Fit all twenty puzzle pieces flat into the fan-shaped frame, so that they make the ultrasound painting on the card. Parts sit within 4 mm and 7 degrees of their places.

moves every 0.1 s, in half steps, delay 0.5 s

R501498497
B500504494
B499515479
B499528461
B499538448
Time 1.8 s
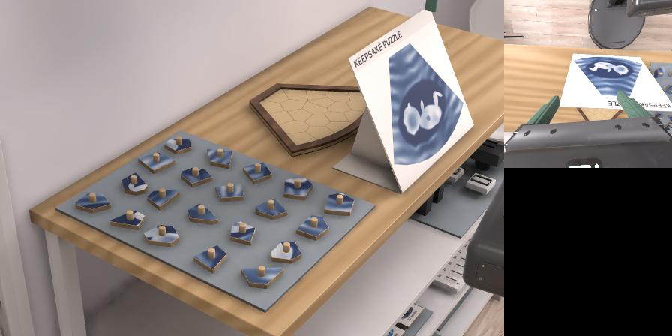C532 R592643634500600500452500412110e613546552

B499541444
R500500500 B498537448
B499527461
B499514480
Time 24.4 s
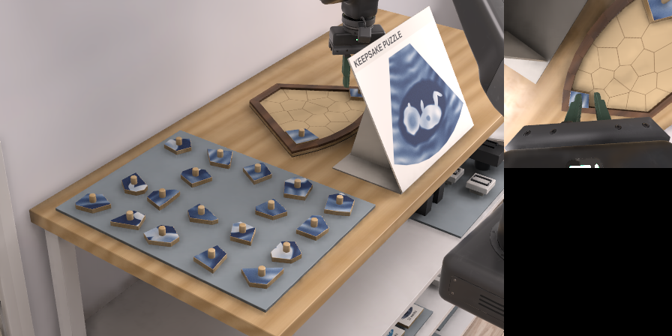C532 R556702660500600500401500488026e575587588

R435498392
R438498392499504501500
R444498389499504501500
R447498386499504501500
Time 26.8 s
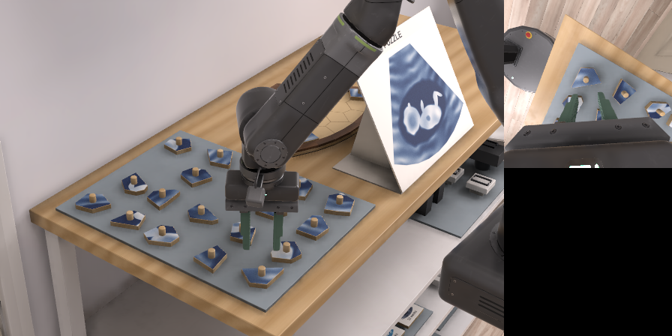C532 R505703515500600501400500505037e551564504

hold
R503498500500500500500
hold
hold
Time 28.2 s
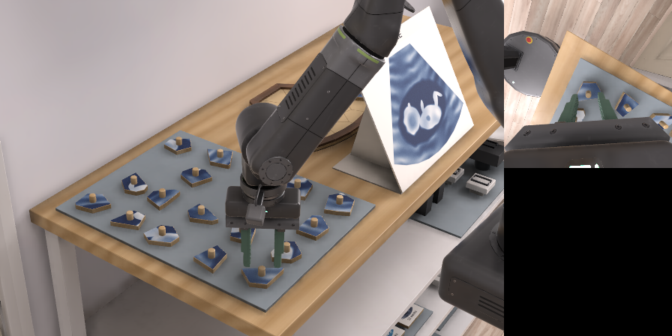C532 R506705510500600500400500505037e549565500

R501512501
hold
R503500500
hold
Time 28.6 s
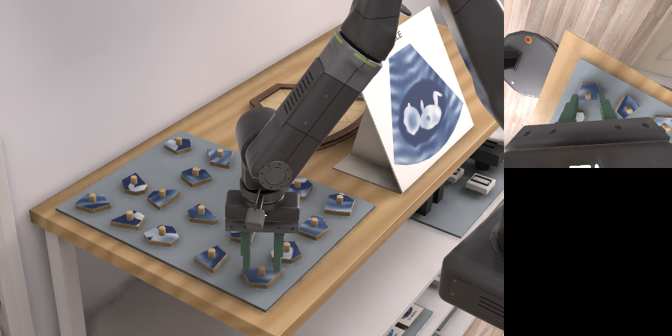C532 R506707511500600500400500505037e548566500

hold
hold
hold
R501486501
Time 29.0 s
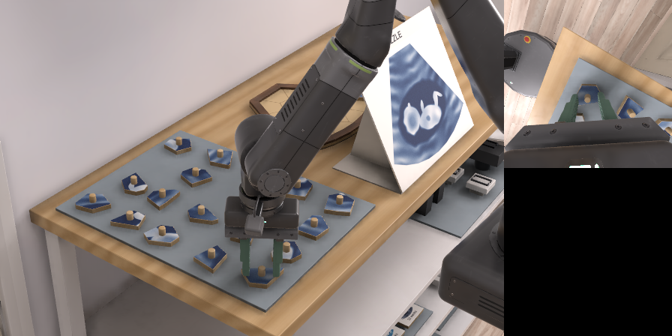C532 R506710511500600500400500505031e546568500

R503472503
R504464513500498500500
R504462527500494500500
R505464555500490500500
R506470582500486500500
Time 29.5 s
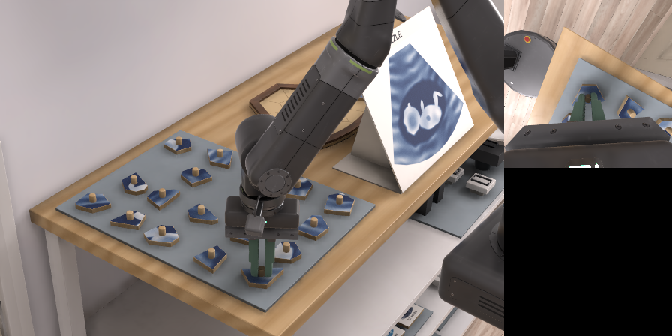C532 R506710511500600500400500505011e546568500

R508480609500484500500
R511490626500480500500
R512496633500478500500
R512498633503478500500
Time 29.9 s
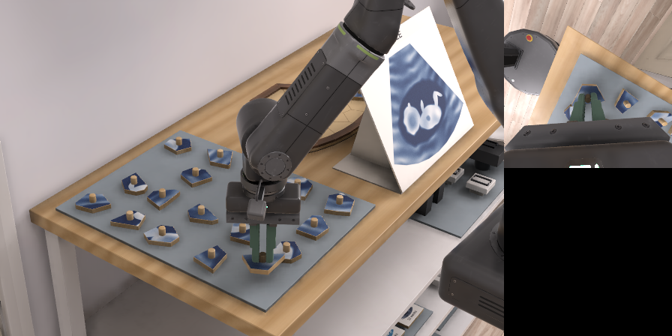C532 R506703513500600500400500503011e551564503

R511498634503478500500
R511498634503478500500
R512500636500478500500
R512500633500478500500
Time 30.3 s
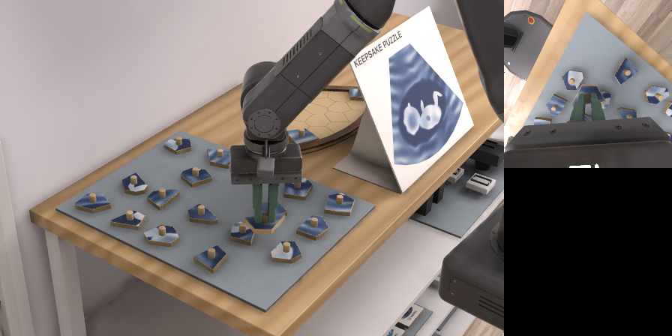C532 R507699535500600499400500491011e553562516

R511500634503478500500
R510498633503478500500
R511498631501478499500
R512500633500478500500
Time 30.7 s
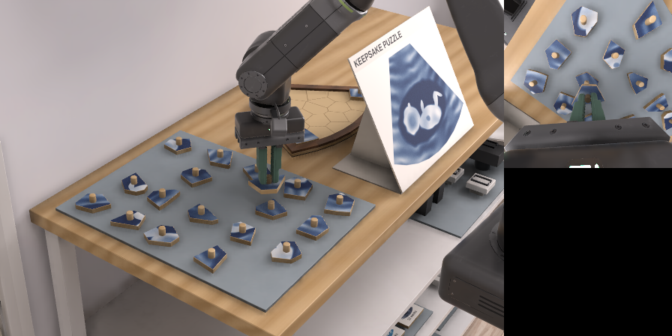C532 R509698564500600500403500475011e553565532

R512500633501478501500
R510498633501478501500
R511498631503478500500
R511500631501480499500
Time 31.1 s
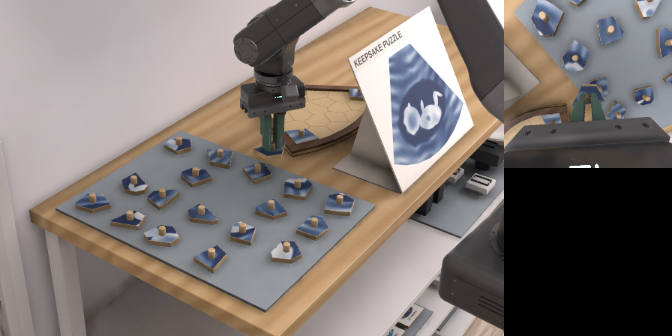C532 R511699593500600500409500459011e553570548

R511502631500480500500
R510504630501478501500
R508508614501480501500
R508512595503484500500
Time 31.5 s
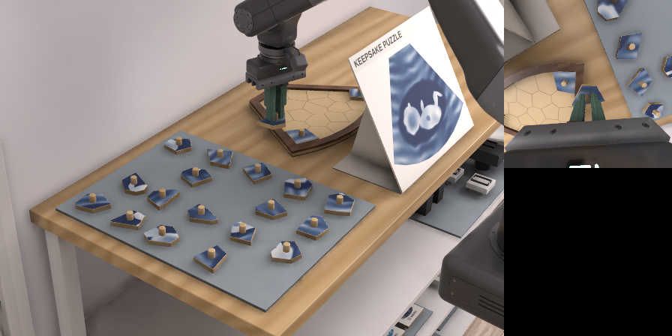C532 R513698621500600499417500445011e554579564

R505514566503490500500
R503514540501494501500
R500506517
R501502504
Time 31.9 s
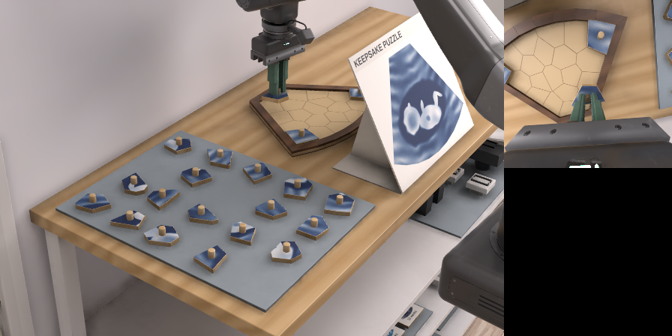C532 R516699650500600499426500432011e555594580

hold
hold
hold
hold
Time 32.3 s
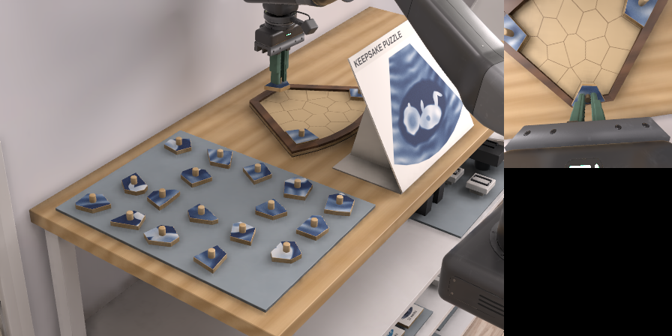C532 R517703666500600500433500426011e555609590

hold
R499496496
hold
R499498496
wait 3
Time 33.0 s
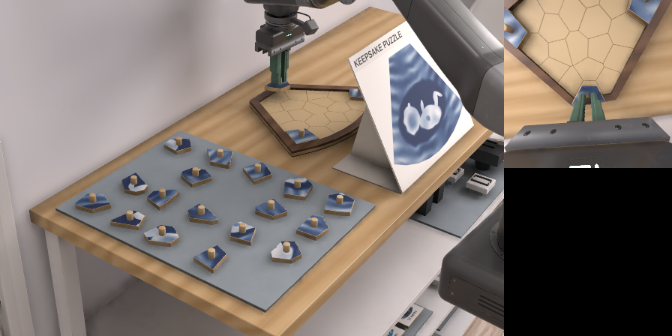C532 R517703667500600500433500426011e555609590

R501506499500498500500
R501514499
R501518499
R500516497
R500516497
R500514497
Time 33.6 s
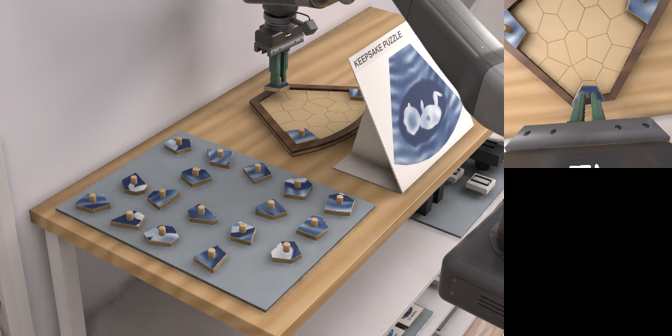C532 R516703666500600500433500426011e555608589

R500508500
R499504501
R499502501
R500502500
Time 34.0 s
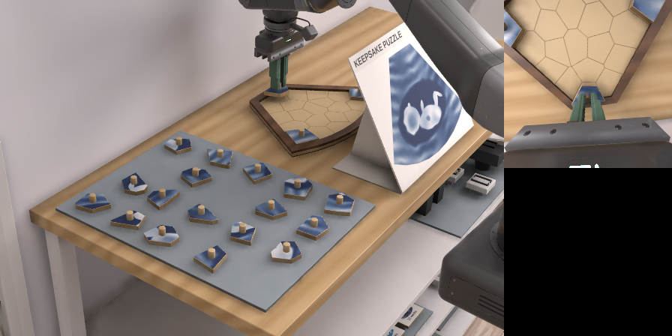C532 R517706666500600500433500425011e555610590

R501502499
hold
hold
R501500499500500500512
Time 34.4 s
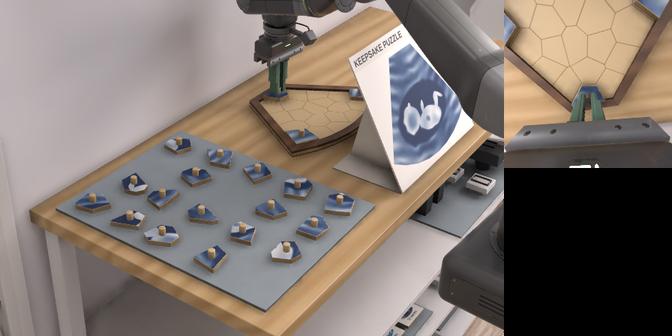C532 R516709667500600500433500425011e554612591

hold
hold
hold
hold
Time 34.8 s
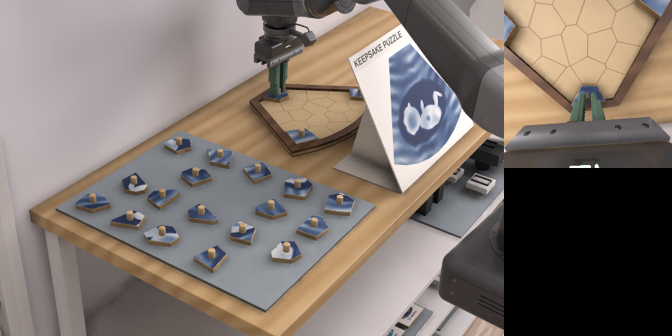C532 R516709667500600500433500425011e554613591

hold
hold
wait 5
R500486497
R499474496
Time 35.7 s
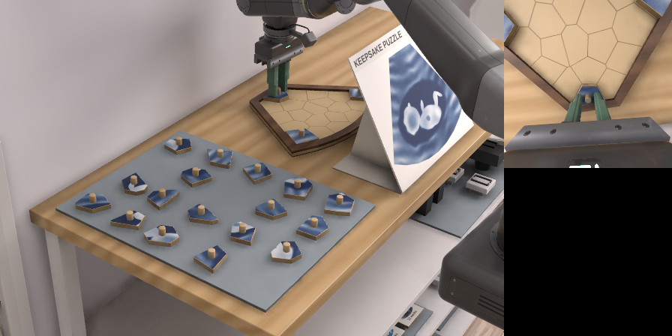C532 R516710667500600500433500425023e554613591

R500468486500502500500
R500470472500504500514
R497472443500506500500
R495476417500508500500
R495484391500512500500
R496490376500514500500
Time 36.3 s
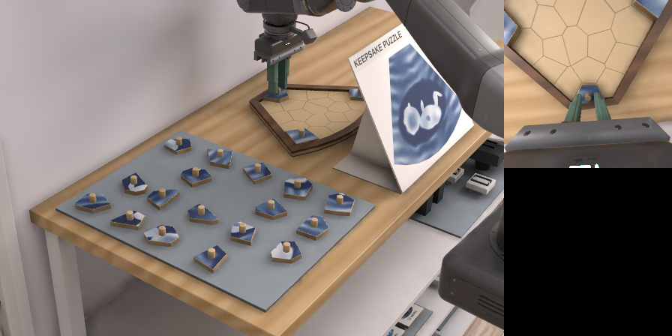C532 R516707667500600500433500425023e554611590

R498494368500514500500
R500496368500514500500
R503498368499514499500
R506498368499516499500
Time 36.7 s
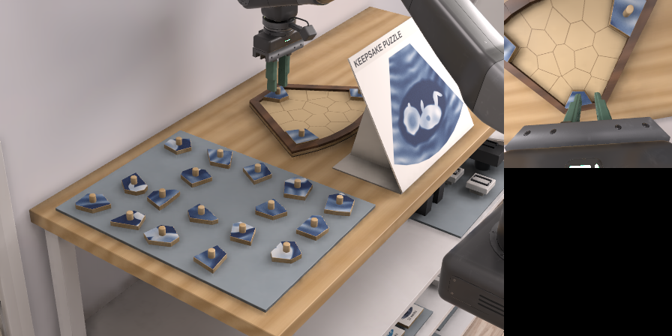C532 R516702656500600500430500428035e555599584

R509500368500516500500
R513500367500514500500
R517498368499514499500
R520498371497514500500
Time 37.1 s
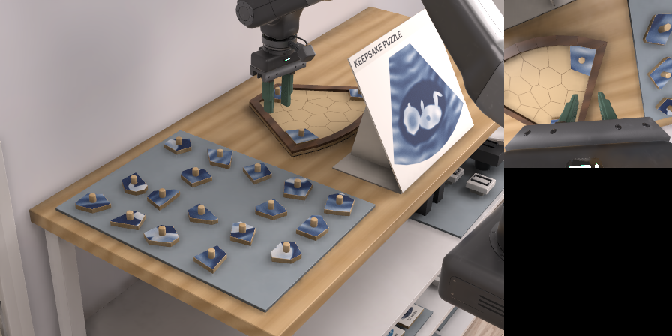C532 R515701629500600501423500436037e555583569

R523498371499514501500
R526498371500514500500
R529500371499514499500
R532504374497514500500
